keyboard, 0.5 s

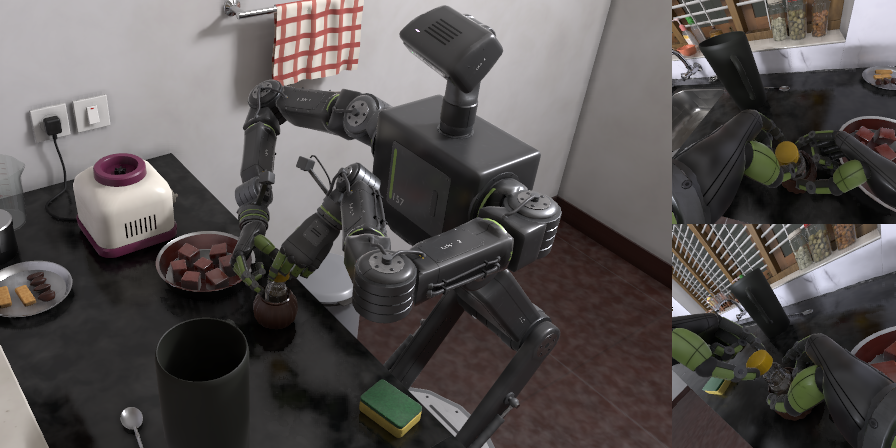R -71 931 1109, 64 40 -65, -71 -1 -70, 35, tips 15 13 125, 15 81 125, 6 44 74, -10 40 66, -21 39 59. L -54 884 1092, -39 90 21, 46 0 89, 19, tips 15 -24 124, 15 -72 125, 7 -45 63, -10 -43 56, -22 -42 51. Camera 1870, 3 58 82, 100 -6 0

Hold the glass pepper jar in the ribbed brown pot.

R> f1 L> a5 f6 w7 x15
